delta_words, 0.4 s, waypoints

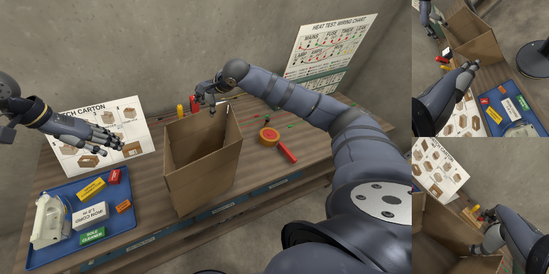R -4 428 538, -5 100 7, -61 -8 79, 75, tips 15 5 124, 21 97 127, 4 92 125, -12 93 122, -27 86 110. L -341 402 290, -27 95 -13, -85 -30 -44, 29, tips 55 -104 75, 26 -144 96, 4 -153 102, -18 -145 97, -40 -123 85. Base. Head -28 48. Camera 781, 0 74 67, 100 0 0

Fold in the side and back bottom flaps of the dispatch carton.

R down 30 tipaway 0 close 7t500506500i500506498m500492500r500492500l500500499 L right 0 close 1t500500500i500500500m500500500r500500500l500501499 B500500500
